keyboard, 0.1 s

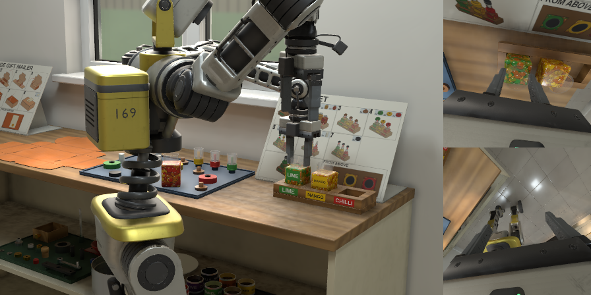R 166 247 1422, 0 100 0, 37 0 -93, 110. L 222 470 1874, 0 100 0, 76 0 -65, 45. Base. Camera 1427, 0 23 97, 100 -1 0

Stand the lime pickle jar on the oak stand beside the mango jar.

L> f2 x6
